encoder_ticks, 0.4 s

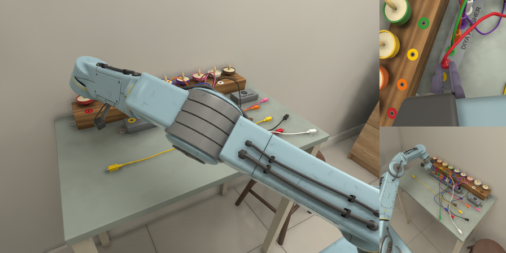R joints -47 66 -44 44 -28 90 60, 702 277 858, 32 -56 -76, -86 -50 0, 11. Torso joints 374. Base. Camera 91 419 1244, 71 -38 -60, -45 -89 2
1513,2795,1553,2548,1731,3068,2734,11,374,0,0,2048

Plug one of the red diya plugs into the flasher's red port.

1510,2806,1557,2562,1740,3044,2755,0,374,0,0,2048
